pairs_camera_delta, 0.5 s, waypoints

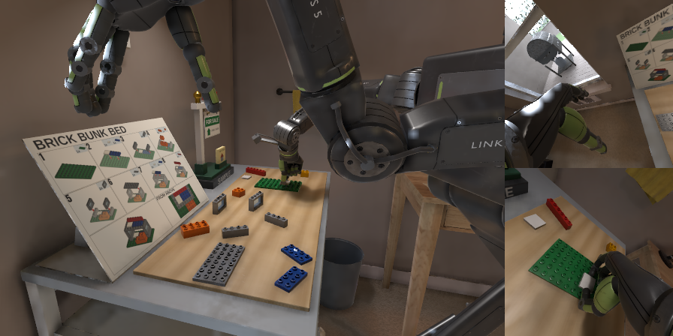R 119 55 1001, -1 97 25, 30 -24 92, 16, tips 18 25 107, 18 67 108, 6 45 63, -10 43 56, -22 41 52. L -101 -69 292, 0 96 27, 100 -3 9, 96, tips 15 12 123, 21 -106 124, 4 -106 125, -13 -107 122, -28 -104 102. Base. Camera 348, 0 -96 -27

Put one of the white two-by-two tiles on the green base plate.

R: position x=+6 y=+7 z=+2 rotation rx=-0.1 ry=-0.2 rz=-0.1 grip=-15 thumb thumb_x=+1 thumb_y=+12 thumb_z=-5 index index_x=+2 index_y=-12 index_z=-6 middle middle_x=+0 middle_y=+0 middle_z=+1 ring ring_x=+0 ring_y=+0 ring_z=+0 little little_x=+0 little_y=+0 little_z=+1 | L: position x=+0 y=+0 z=+0 | base forward=+0 left=+0 turn_left=+0.0
